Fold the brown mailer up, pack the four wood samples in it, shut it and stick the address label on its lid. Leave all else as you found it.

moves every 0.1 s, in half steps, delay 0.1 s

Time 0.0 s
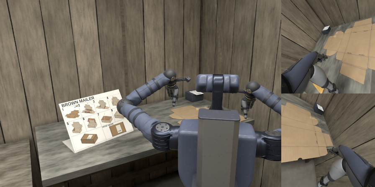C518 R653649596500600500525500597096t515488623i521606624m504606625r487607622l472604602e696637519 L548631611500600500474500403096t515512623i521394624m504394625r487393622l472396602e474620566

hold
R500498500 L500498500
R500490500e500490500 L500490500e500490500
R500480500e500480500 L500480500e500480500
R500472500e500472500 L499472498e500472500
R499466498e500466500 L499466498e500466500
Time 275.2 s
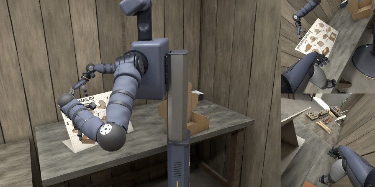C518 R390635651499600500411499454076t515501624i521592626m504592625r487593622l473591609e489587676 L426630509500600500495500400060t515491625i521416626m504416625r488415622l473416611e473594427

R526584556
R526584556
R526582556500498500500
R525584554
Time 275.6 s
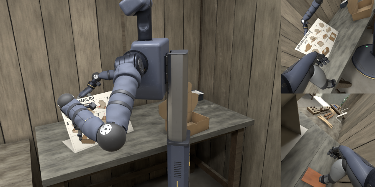C518 R396654664499600499412499453076t515501624i521592626m504592625r487593622l473591609e494591675 L426630509500600500495500400060t515491625i521416626m504416625r488415622l473416611e473594427

R524578551
R516548530
R505514511
hold
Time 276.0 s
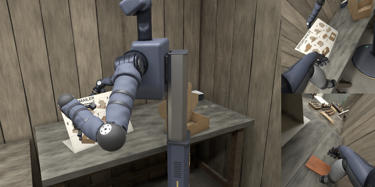C518 R399665671499600499412499453076t515501624i521592626m504592625r487593622l473591609e494595673 L426630509500600500495500400060t515491625i521416626m504416625r488415622l473416611e473594427

hold
hold
hold
R498528496500502500500
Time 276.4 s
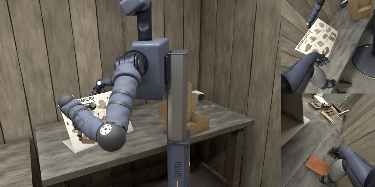C518 R399665671499600499412499453076t515501624i521592626m504592625r487593622l473591609e494595673 L426630509500600500495500400060t515491625i521416626m504416625r488415622l473416611e473594427

R499554494t500501500r500499500l499503499
R499552494500502500500t500505500i500498500m501498500
R499536498t500501500i500501500m501500500
R500530500i500499500m500499500
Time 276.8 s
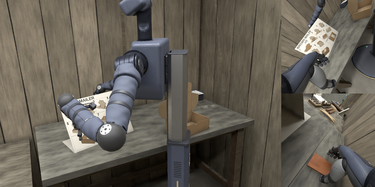C518 R399675670499600499411499455072t515504624i521591626m504591625r488592622l473593608e492600669 L426630509500600500495500400060t515491625i521416626m504416625r488415622l473416611e473594427

R502528499
R502524499i500499500
R500518500
hold
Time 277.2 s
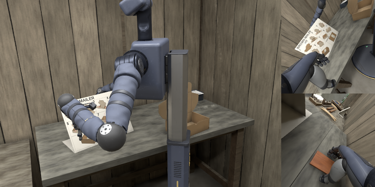C518 R399680670499600499411499455074t515502624i521591625m504591625r488592622l473593608e490602667 L426630509500600500495500400060t515491625i521416626m504416625r488415622l473416611e473594426

hold
hold
Rt500505500i500495500m500495500r500495500l500495501
hold
Ri500496500m500495500r500495500l500495501
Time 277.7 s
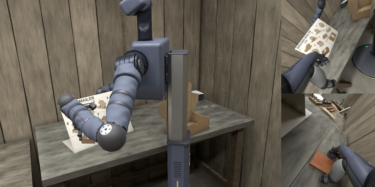C518 R399680670499600500411499455071t516503624i521588626m504589625r488589622l473588609e490602667 L426630509500600500495500400060t515491625i521416626m504416625r488415622l473416611e473594426

Rt499506500i500495500m500495500r500495500l499499499
Rm500495500r500495500l499502499
Rt500506500i500495500m500495500r500495500l499503498
Rt500506500i500495500m500495500r500495500l499504498
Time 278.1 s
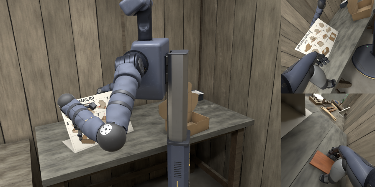C518 R399680670499600500411499455063t515505624i521583625m504583625r488583622l474582611e490602667 L426630509500600500495500400060t515491625i521416626m504416625r488415622l473416611e473594427

Rt500506500i500495500m500495500r500495500l499503498
Rt500506500i500495500m500495500r500495500l499508498
Rt500507500i500495500m500495500r500495500
Ri500495500m500495500r500495500
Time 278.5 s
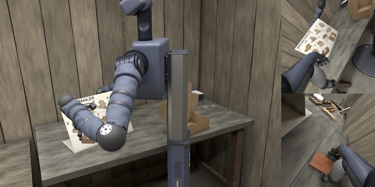C518 R399680670499600500411499455055t515508624i521579626m504577625r488577622l473586610e490602667 L426630509500600500495500400060t515491625i521416626m504416625r488415622l473416611e473594426

Rt500502500i500495500m500501500r500499500
R502506499i500495500m500501500
Ri500494500
Rt500508500i500497499m500497499r500498499
Rt501516499i500493498m500496499
Rt501521498i500491498m500495499r500498500
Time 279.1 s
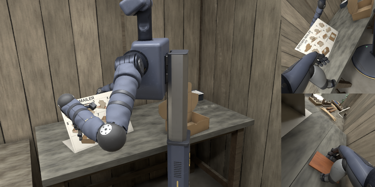C518 R399680670498600499411498455052t515508624i521575625m504575625r488575621l473590609e490602667 L426630509500600500495500400060t515491625i521416626m504416625r488415622l473416611e473594427

Rr500498500
Rt501520498m500495499
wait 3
R500494500
R500478500
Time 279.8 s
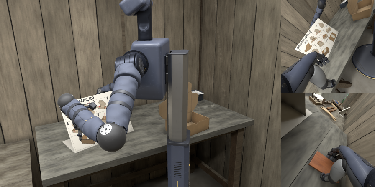C518 R399680670499600500411499454050t515510624i521575625m504575625r487575622l473590609e491602667 L426630509500600500495500400060t515491625i521416626m504416625r488415622l473416611e473594426

R498446501
R503426501498502501500e523462535
R518446511500516500500
R533480524500530500500
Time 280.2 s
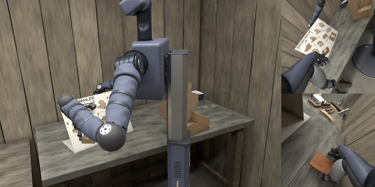C518 R399668670498600499410498457050t515510624i521575625m504575625r487575622l473590609e496595674 L426630509500600500495500400060t515491625i521416626m504416625r488415622l473416611e473594426

R540498530498536501500
R539498532498536501500
R539498532500536500500
R540498530500536500500
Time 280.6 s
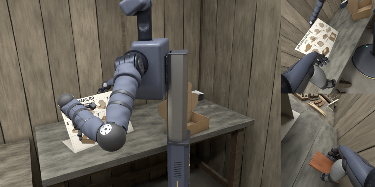C518 R408667677498600500402498482050t515510624i521575625m504575625r487575622l473590609e507590678 L426630509500600500495500400060t515491625i521416626m504416625r488415622l473416611e473594426

R540498528500536500500
R539496531500538500500
R539496532499538498500
R540498530499536498500
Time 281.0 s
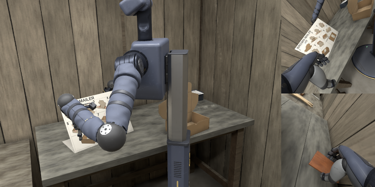C518 R417667684498600500401498511050t515510624i521575625m504575625r487575622l473590609e516586680 L426630509500600500495500400060t515491625i521416626m504416625r488415622l473416611e473594426

R540498530500536500500
R540498530500538500500
R538498529500538500500
R539498531500536500500
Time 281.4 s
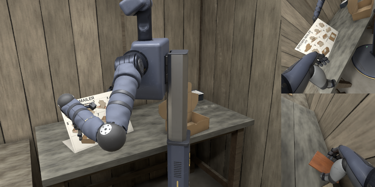C518 R426666691499600500408498538050t515510624i521575625m504575625r487575622l473590609e523585680 L426630509500600500495500400060t515491625i521416626m504416625r488415622l473416611e473594426

R539498532500536500500
R540498530500538500500
R540498530499538498500
R540498528499536498500
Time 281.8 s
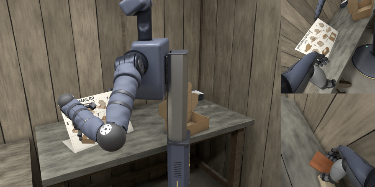C518 R435666698498600501422498563050t515510624i521575625m504575625r487575622l473590609e528583680 L426630509500600500495500400060t515491625i521416626m504416625r488415622l473416611e473594426

R539498531500536500500
R539498531502536499500
R539498531502536499500
R540498530500536500500
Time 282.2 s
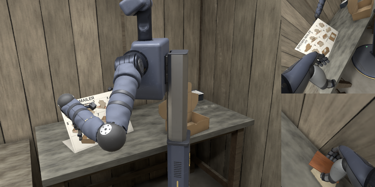C518 R443665705499600501443498582050t515510624i521575625m504575625r487575622l473590609e532582680 L426630509500600500495500400060t515491625i521416626m504416625r488415622l473416611e473594426

R540498530499536498500
R537498527499534498500
R521498517500522500500
R507500506
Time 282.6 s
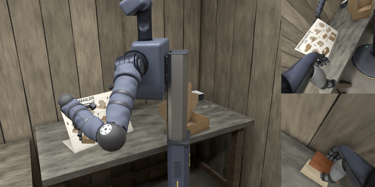C518 R452665711499600501466499594050t515510624i521575625m504575625r487575622l473590609e533582679 L426630509500600500495500400060t515491625i521416626m504416625r488415622l473416611e473594426

hold
hold
R499514487
R498528477
